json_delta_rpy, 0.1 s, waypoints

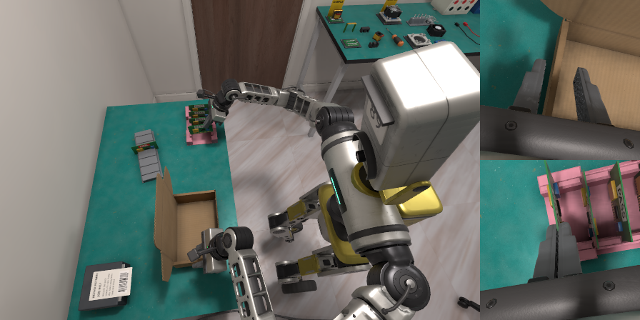R 451 -428 104, 50 2 -87, 5 -100 0, 1. L 492 95 121, 58 2 -82, 4 -100 0, 32. Base. Camera 403 219 894, -8 -51 -86, -99 10 4

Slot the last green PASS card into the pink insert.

{"right": {"position": {"x": 1.8, "y": 0.4, "z": -2.1}, "rotation": {"roll": -0.4, "pitch": -0.1, "yaw": 0.0}}, "left": {"position": {"x": 0.5, "y": -0.4, "z": 0.1}, "rotation": {"roll": 0.0, "pitch": -0.2, "yaw": -0.1}}, "base": {"forward": -0.8, "left": 0.0, "turn_left": 0.0}}
